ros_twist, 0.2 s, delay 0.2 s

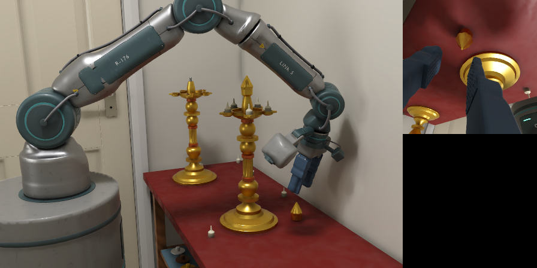R 618 -105 101, -15 29 -94, -91 -43 1, 38. Base. Camera -44 -1100 520, 36 90 -22, 92 -38 -3

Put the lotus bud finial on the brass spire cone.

twist: {linear: {x: -0.002, y: 0.004, z: -0.008}, angular: {x: 0.03, y: 0.00, z: 0.00}}
gripper: {position: 0.038}
cmd_vel: {linear: {x: 0.000, y: 0.000}, angular: {z: 0.00}}
